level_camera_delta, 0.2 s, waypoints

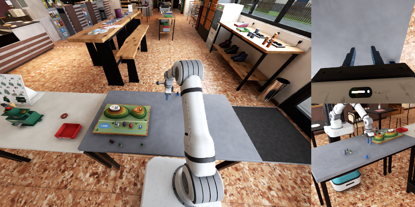R 103 661 678, 0 100 0, 7 0 100, 40. Base. Camera 746, 0 74 67, 100 0 0

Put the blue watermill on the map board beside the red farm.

R548502543501500500500 B500500500
